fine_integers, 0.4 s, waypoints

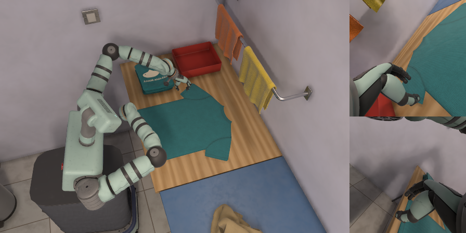R 267 249 893, 0 0 -100, -9 100 0, 40, tips 13 13 104, 17 66 105, 4 65 105. L 587 411 893, 0 0 -100, -100 3 0, 39, tips 13 -14 104, 18 -65 105, 4 -65 105. Base. Camera 413 -736 2265, 6 57 -82, 99 -12 0
26710,24864,89308,1409,-31367,-21,3987,1270,1314,10411,1726,6581,10511,364,6540,10514,58712,41104,89276,21905,-22509,66,3920,1281,-1363,10437,1777,-6540,10539,368,-6546,10528,0,0,0

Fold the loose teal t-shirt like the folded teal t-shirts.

26717,24808,89328,1408,-31368,-46,3990,1234,1364,10395,1728,6621,10500,362,6543,10500,58708,41062,89292,21910,-22521,47,3915,1294,-1328,10440,1773,-6561,10540,369,-6567,10533,5908,6777,-15
